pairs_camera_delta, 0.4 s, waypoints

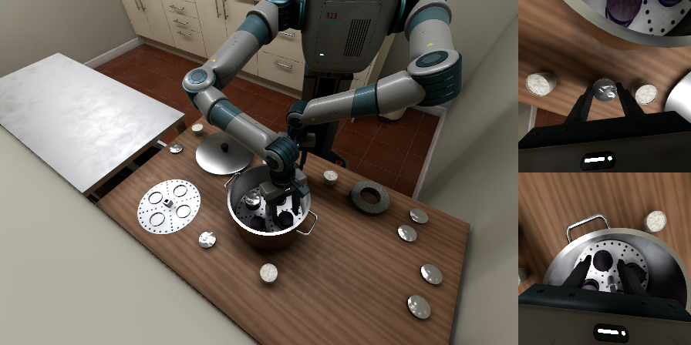R 85 140 767, 11 72 69, -90 36 -23, 63. L 134 -24 944, 3 60 80, -100 -4 7, 57. Base. Camera 1586, -4 -60 -80

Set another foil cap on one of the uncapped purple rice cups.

R: position x=-85 y=-42 z=-82 rotation rx=+0.3 ry=+6.6 rz=+8.7 grip=+11 | L: position x=-16 y=-51 z=-115 rotation rx=+0.1 ry=+0.1 rz=+0.0 grip=-2 | base forward=+0 left=+0 turn_left=+0.0
